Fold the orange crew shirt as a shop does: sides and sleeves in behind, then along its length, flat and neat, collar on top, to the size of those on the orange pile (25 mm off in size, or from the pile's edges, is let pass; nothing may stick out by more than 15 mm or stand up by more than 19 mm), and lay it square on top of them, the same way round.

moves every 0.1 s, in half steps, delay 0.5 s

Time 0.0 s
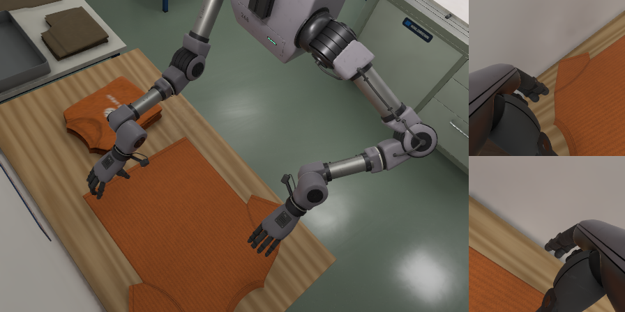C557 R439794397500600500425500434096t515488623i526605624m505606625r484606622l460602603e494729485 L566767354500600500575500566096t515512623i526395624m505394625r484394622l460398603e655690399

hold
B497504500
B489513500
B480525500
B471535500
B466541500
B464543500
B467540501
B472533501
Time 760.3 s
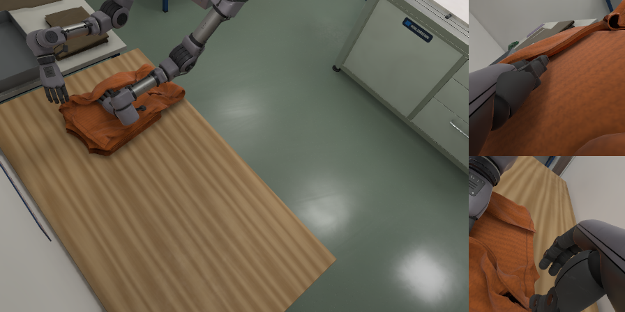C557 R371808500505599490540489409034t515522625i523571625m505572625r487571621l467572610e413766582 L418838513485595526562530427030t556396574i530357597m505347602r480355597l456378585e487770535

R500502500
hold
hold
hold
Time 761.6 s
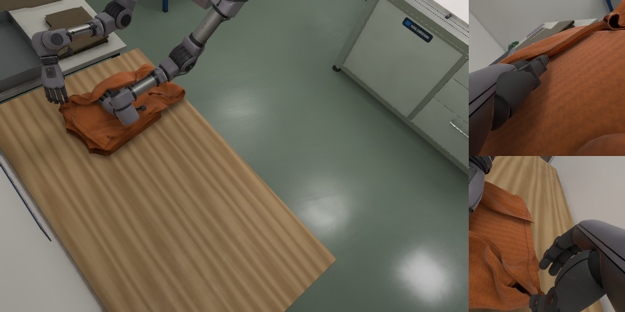C557 R369812502504600492537491408034t515522625i523571625m505572625r487571621l467572610e413767583 L418838513485595526562530427030t556396574i530357597m505347602r480355597l456378585e487770535

R500510500500492500500
R498506500
Lm500501502
hold
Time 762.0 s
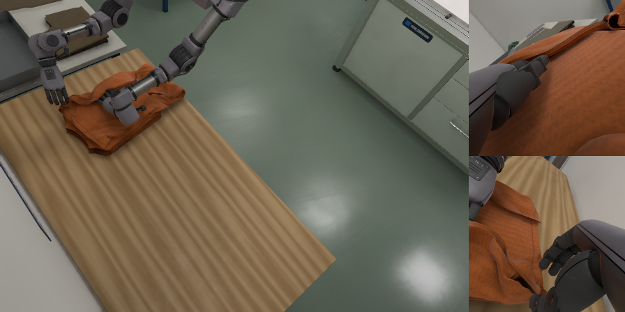C557 R369814502504600492544491410034t515522625i523571625m505572625r487571621l467572610e411765582 L418838513485595526562530427030t556396574i530357597m505347602r480355597l456378585e487770535

hold
Lm499500500
Lm500499499
R504500500504498502500
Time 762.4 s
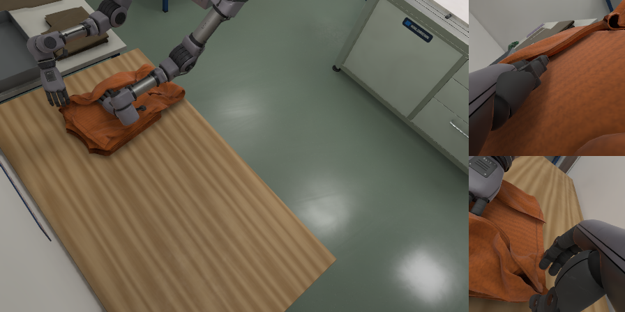C557 R369815502505600492548491413034t515522625i523571625m505572625r487571621l467572610e410763581 L418838513485595526562530427030t556396574i530357597m505346602r480355597l456378585e487770535

R508502498510498506500 Lm500499499
R510502496514498510500
R512502496518496512500 Lm500500499
R512502496520496510500
R510502496518496510500
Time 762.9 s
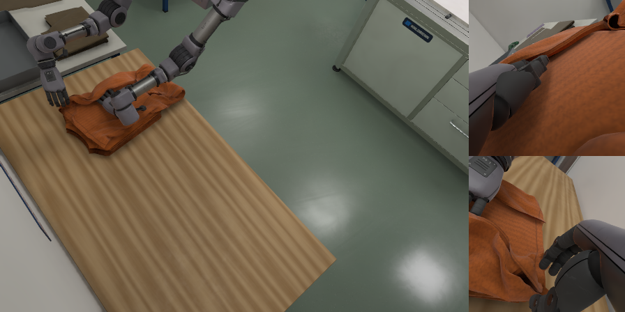C557 R369816502504600493548491413034t515522625i523571625m505572625r487571621l467572610e410763581 L418838513485595526562530427030t556396574i530357597m505346602r480355597l456378585e487770535

R508502498514498508500
hold
Lm500499497
Lm500499497
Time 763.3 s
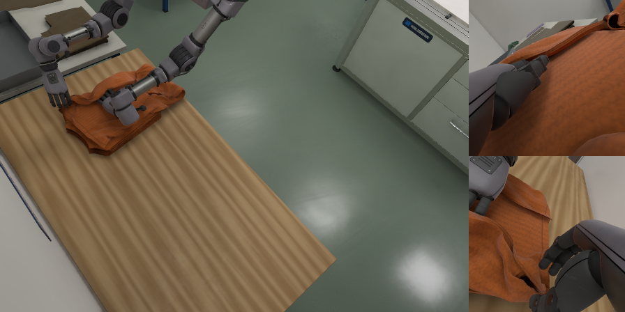C557 R371816502498600504550505413034t515522625i523571625m505572625r487571621l467572610e413761576 L418838513485595526562529427030t556396574i530357597m505346602r480355597l456378585e487770535

R500500500 Lm500498496
Lm500498496
Lm500498495
Rt500505500i500497500m500497500r500497500l501497500 Lm500497493
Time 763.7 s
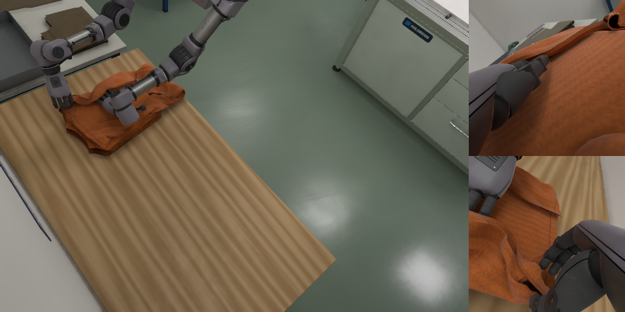C557 R372816502493599512550514415034t515522625i523571625m505572625r487571621l467572610e415760573 L418838513485595526562530427030t556396574i530357597m505347602r480355597l456378585e487770535

R500500502t500507500i500496500m500495500r500496500l501495500 Lm500497495
Ri500496500r500496500 Lm500501502
R498500504t500505500i500496500m500495500r500496500l501495500 L500500500m500501503
R498500504t500505500i500496500m500495500r500496500l501495500 Lm500503505
R498500504i500496500m500495500r500496500l501495500
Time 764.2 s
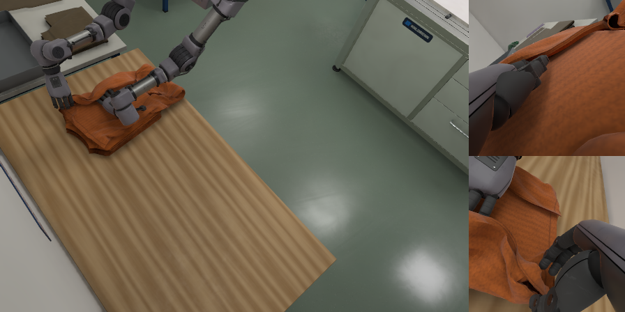C557 R372816502493599512550514415033t515523625i523570625m505571625r487571621l467572610e415760573 L418839513485595526562529427031t556396574i530357597m505345599r480355597l456378585e487770535

Rt500505500i500496500m500495500r500496500l501494500 Lm500502502
R500500504t500505500i500496500m500495500r500496500l501494500 Lr500501500
R498498504t500505500i500495500m500495500r500496500l501494500
Rt500505500i500495500m500495500r500496500l501494500 Lr500501500
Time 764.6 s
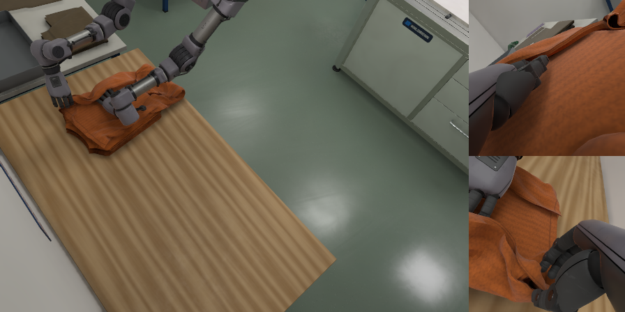C557 R372816503493599512550514415020t515530625i522565625m505565625r488565621l468565610e415760574 L418838513485595526562529427031t556396574i530357597m505345600r480355597l456378585e487770535

R498498502t500505500i500495500m500495500r500496500l501494500 Lm500501501
Rt500505500i500495500m500495500r500496500l501494500
R500500504t500506500i500495500m500495500r500496500l501494500 Lr500500501
Rt500506500i499494500m500494500r500495500
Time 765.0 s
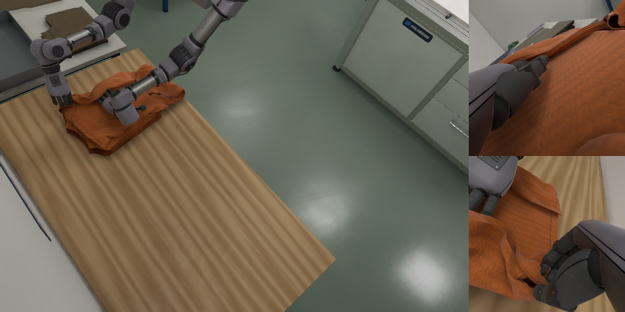C557 R372816503493599512550514415008t515536625i522560625m505558625r488561621l470558610e415761574 L418838513485595526562529427030t556396574i530357597m505346601r480356597l456378585e487770535

Rt500507499i499493499m500494499r500495500 Lm500501502
Ri499492498r500495500
Rt502517495i499490497m500497498r501494500
Rt503528490i499485494m500494497
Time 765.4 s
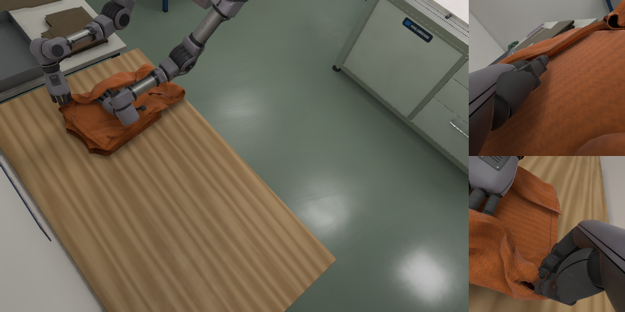C557 R371816504493599512550514415000t515540625i521555626m505553626r488556621l471551610e415761574 L418838513485595526562529427030t556396574i530357597m505346601r480356597l456378585e487770535

Rt505536484i498480492m500492496
Ri498479491
hold
hold
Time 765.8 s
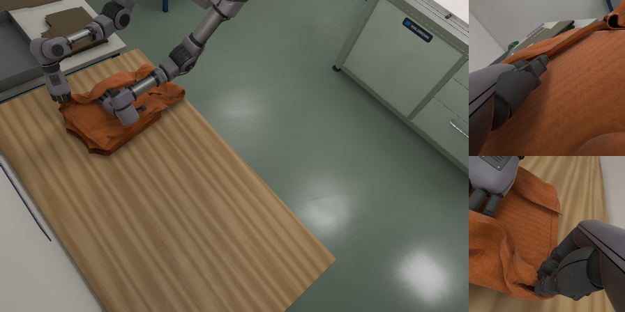C557 R371816504493599512550514415000t514540626i521554627m505549625r489550622l472549610e415761575 L418838512485595526562530427030t556396574i530357597m505346602r480355598l456378585e487770535

Rm500492495
Lm500502501
hold
hold
hold
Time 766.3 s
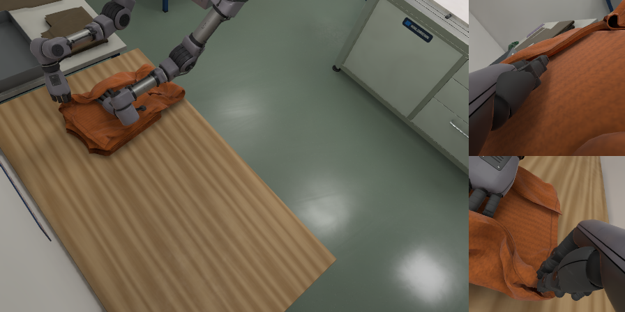C557 R371816504493599512550514415000t513544625i521556627m505549626r489547622l472549610e415761575 L418838512485595526562530427030t556396574i530357597m505346602r480355598l456378585e487770535

hold
hold
Lm500501502
Lr500500499
hold
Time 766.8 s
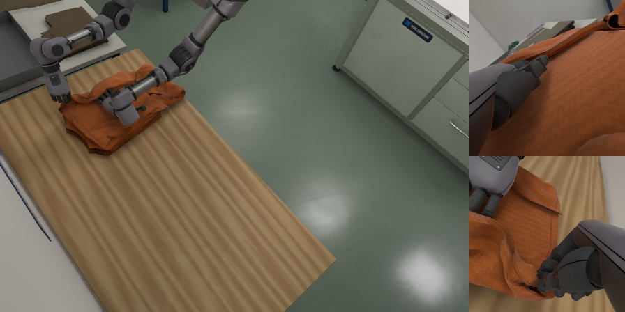C557 R371816504493599512550514415000t513545625i521556627m505549626r489547622l472549610e415761575 L418838513485595526562530427030t556396574i530357597m505347601r480355598l456378585e487770535

hold
Lr500500501
Lr500500501
hold
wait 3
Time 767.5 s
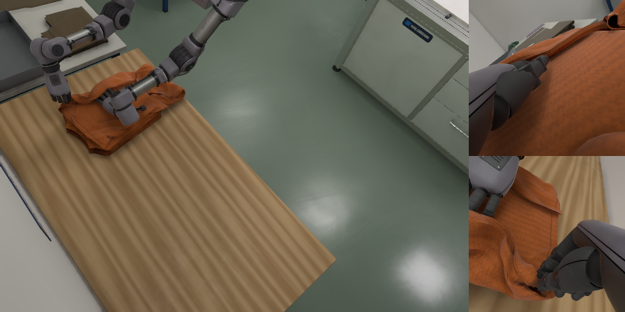C557 R371816504493599512550514415000t513545625i521556627m505549626r489547622l472549610e415761575 L418838512485595526562530427030t556396574i530357597m505347602r480355597l456378585e487770535

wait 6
R500494498500496500500
R502486494498494500500
R502478492498494498500
R504476492498492498500
R504474490498492498500
R504476490498492498500
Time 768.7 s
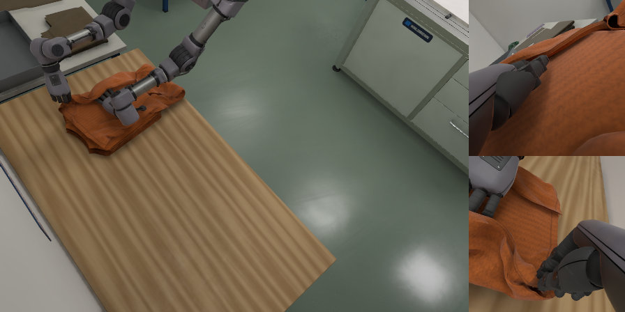C557 R371815504493599512551514415000t513545625i521555627m505550626r489547622l472549610e415761574 L418838513485595526562530427030t556396574i530357597m505347602r480355597l456378585e487770535

R502478492498492498500
R502482494498494498500
R502490496
hold
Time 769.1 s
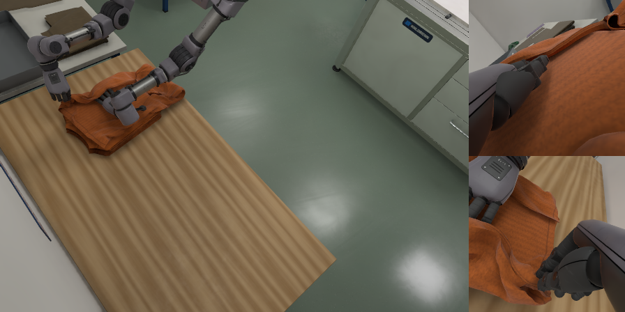C557 R372810502494599510556511418000t513545625i521555627m505550626r489547622l472549610e414759573 L418838513485595526562530427030t556396574i530357597m505347602r480355597l456378585e487770535

hold
hold
hold
hold
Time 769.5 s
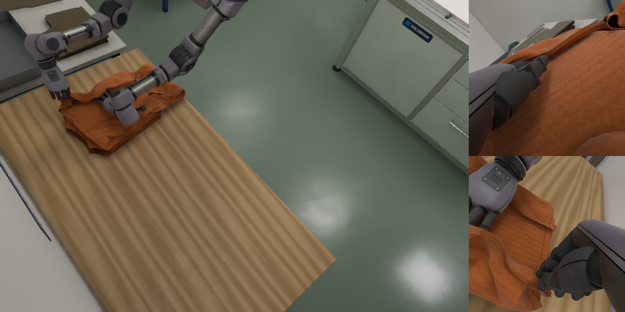C557 R373807500494600508560510420000t513545625i521555627m505550626r489547622l472549610e413757571 L418838512485595526562530427030t556396574i530357597m505347602r480355597l456378585e487770535

R506496494500496502500
R512494486500492502500
R516494482502490500500 Lm500501501
R516494482502490500500
R516492482500492502500
R518492484500492502500
R516494484500490500500
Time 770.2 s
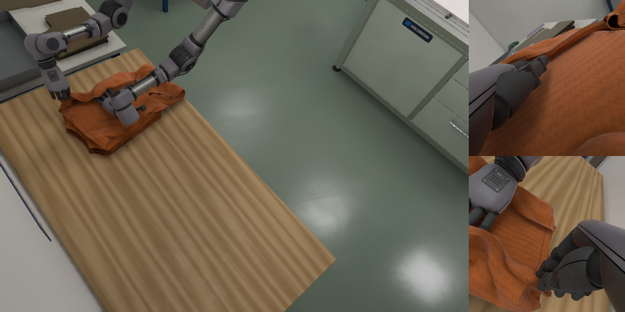C557 R373806499493599508561510421000t513545625i521555627m505550626r489547622l472549610e414756570 L418838513485595526562530427030t556396574i530357597m505347602r480355597l456378585e487770535

R514494484500490500500
R514500484502494500500
R516508486502496500500
R516512486500496502500
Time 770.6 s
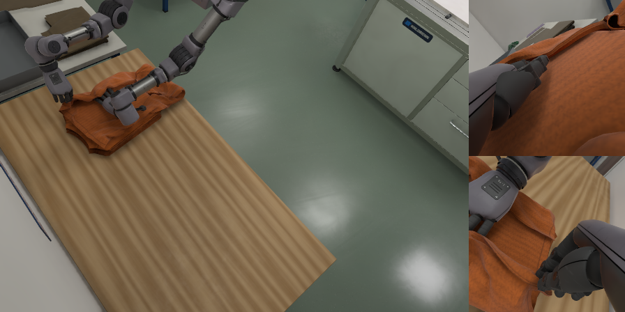C557 R377805495492599508566511426000t513545625i521555627m505550626r489547622l472549610e415753566 L418838513485595526562530427030t556396574i530357597m505347602r480355597l456378585e487770535

R520516484500494502500 Lm500501502
R522518482
R520516482500496500500
R518514486500494502500
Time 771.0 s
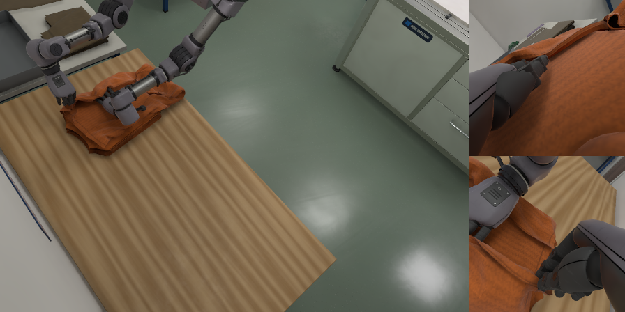C557 R380804492492599509571512430000t513545625i521555627m505550626r489547622l472549610e415750563 L418838513485595526562530427030t556396574i530357597m505347602r480355597l456378585e487770535

R514510488
R508506492500498500500 Lm500501501
Lm500501500
hold
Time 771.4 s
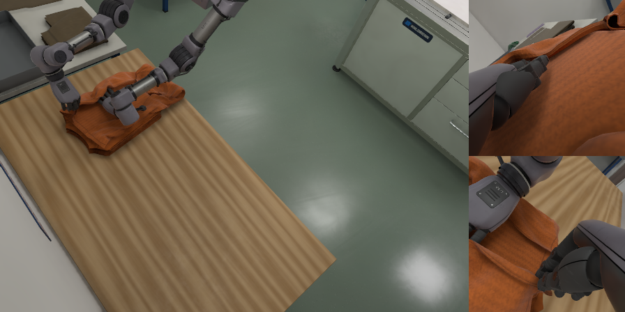C557 R384808488491599509573513433000t513545625i521555627m505550626r489547622l472549610e417747560 L418838512485595526562530427030t556396574i530357597m505346602r480355597l456378585e487770535

hold
hold
hold
hold
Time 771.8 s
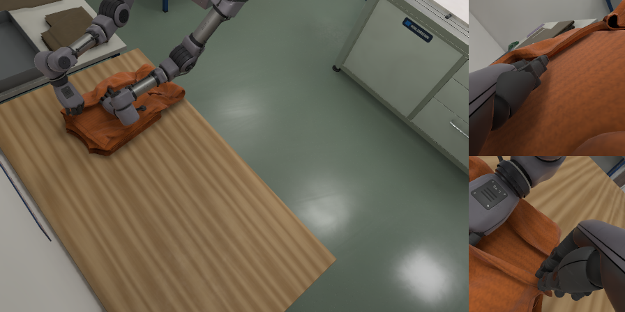C557 R387810486490599509575513435000t513546625i521555627m505550626r489547622l472549610e417745559 L418838512485595526562530427030t556396574i530357597m505346602r480355597l456378585e487770535

R502504498498500502500 Lm500501501
R504510496496502506500
R504514492494504508500
R504514490492504508500 Lm500501502
R504514490490502508500
R506516492490504508500
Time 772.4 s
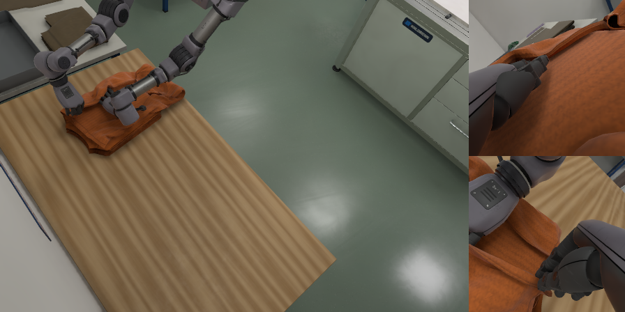C557 R387810486490599508575513435000t513546625i521555627m505550626r489547622l472549610e417745559 L418838513485595526562529427030t556396574i530357597m505346601r480355597l456378585e487770535

R506516492490504508500
R506514492490502510500
R504514492492502508500
R504512494494502506500
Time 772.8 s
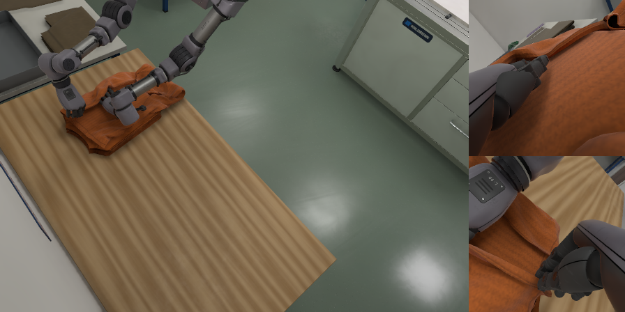C557 R387813484484599504572514432000t513546625i521555627m505550626r489547622l472549610e421749561 L418838513485595526562529427030t556396574i530357597m505346602r480355597l456378585e487770535

R502506496496502504500
Lm500502501
hold
hold
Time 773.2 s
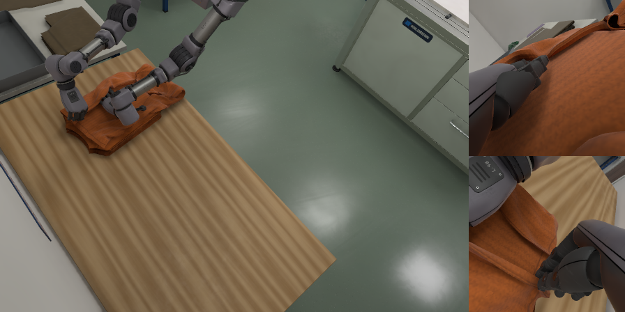C557 R388816482478597497570514430000t513546625i521555627m505550626r489547622l472549610e425753562 L418838512485595526562530427030t556396574i530357597m505346602r480355597l456378585e487770535

hold
hold
Lm500501502
L502498496
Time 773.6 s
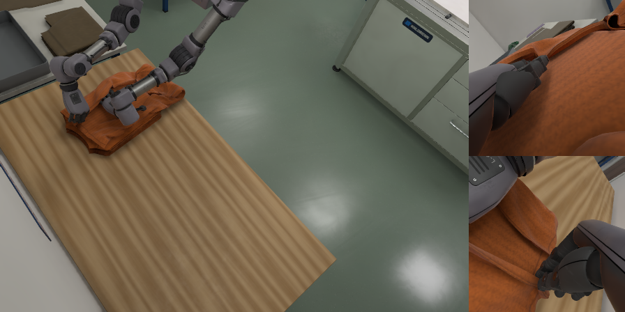C557 R389817481476597495569514428000t513546625i521555627m505550626r489547622l472549610e427754563 L418838513485595526562530427030t556396574i530357597m505347602r480355597l456378585e487770535

L508492492
L512490488
L516492484m500499500
L516494480m500499499
L516494480
L518494480
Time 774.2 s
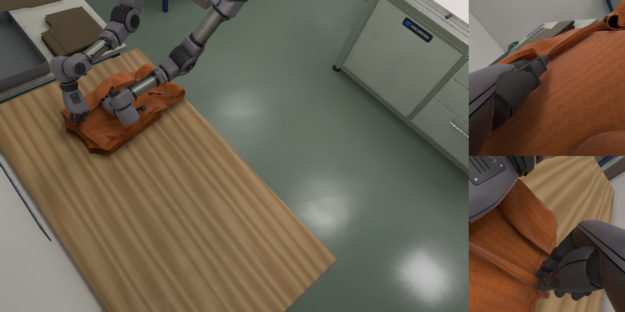C557 R388817481476597495569514428000t513546625i521555627m505550626r489547622l472549610e427754563 L419838512485595526562529427029t556396574i530357597m505347603r480355597l456378585e488770535

L518494480
L516496480
L516496480
L518494480
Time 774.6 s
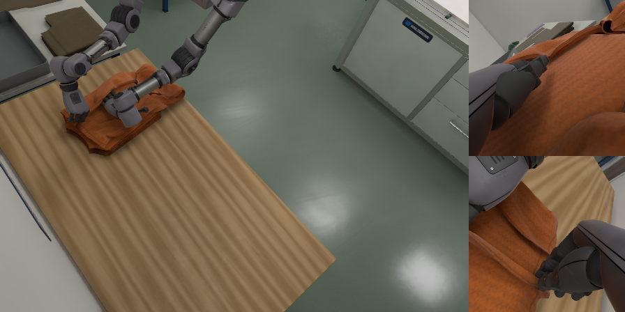C557 R388817481476597495569514428000t513546625i521555627m505550626r489547622l472549610e427754563 L422836508485596526562529427030t556396574i530357597m505347603r480355598l456378585e489771534

L520490478
L522490476
L522488476
L520488476
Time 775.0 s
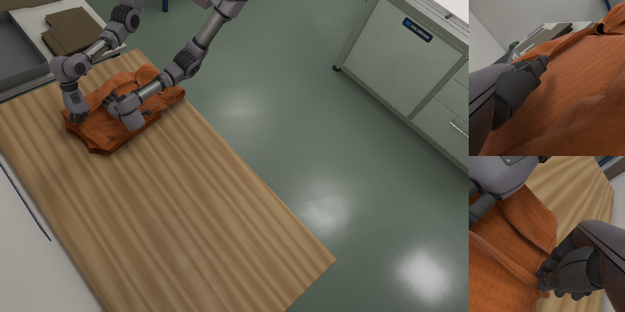C557 R388817481476597495569514428000t513546625i521555627m505550626r489547622l472549610e427754563 L426835503485596526562529427030t556396574i530357597m505347602r480355598l456378585e492771530

L520490476
L520490476
L522488476
L522486480
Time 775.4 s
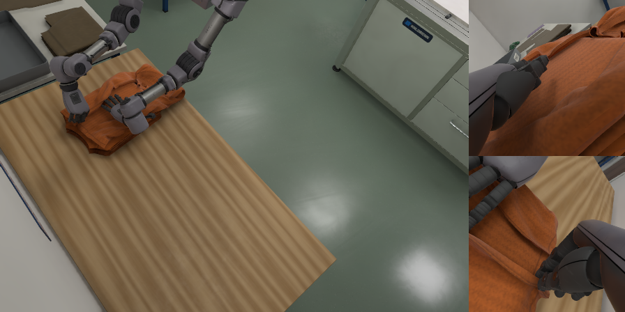C557 R388817481476597495569514428000t513546625i521555627m505550626r489547622l472549610e427754563 L430833498485596526562529427030t556396574i530357597m505347602r480355598l456378585e495772527

L522482484498496500500
L524478486498490500500
L528474488498488498500
L530472486498488498500
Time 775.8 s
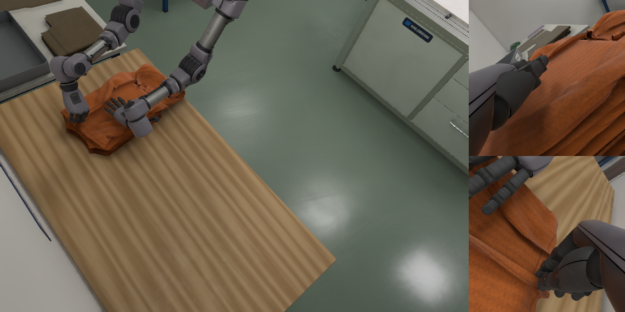C557 R388817481476597495569514428000t513546625i521555627m505550626r489547622l472549610e427754563 L435830493485596526562529427030t556396574i530357597m505347602r480355598l456378585e498772524

L530470484498488500500
L530472484498488500500
L526476488498490498500
L516484492498494498500
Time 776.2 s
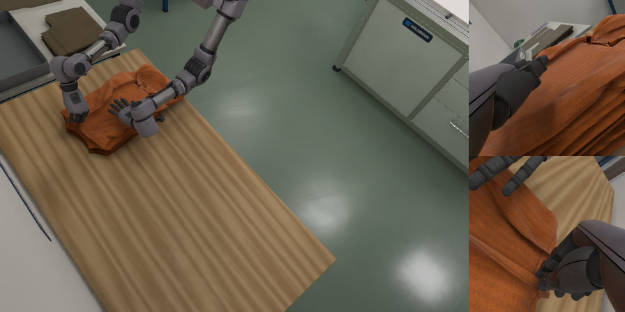C557 R388817481476597495569514428000t513546625i521555627m505550626r489547622l472549610e427754563 L440825490484596523566528430030t556396574i530357597m505347602r480355598l456378585e505775525

L506494496500498500500
hold
L500500500
hold
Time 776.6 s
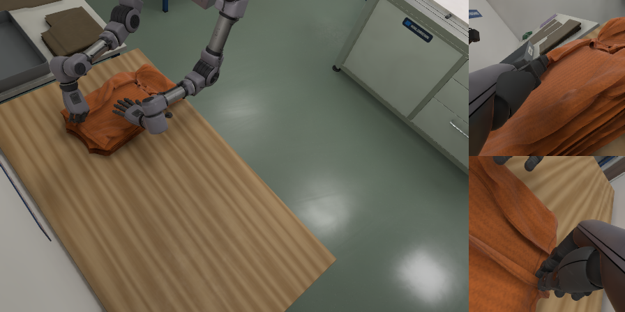C557 R389817481476597495569514428000t513546625i521555627m505550626r489547622l472549610e427754563 L446819486483597520572526436030t556396574i530357597m505347602r480355598l456378585e513777525

hold
R498502498498500502500
R498506494496500504500
R498506492496500504500
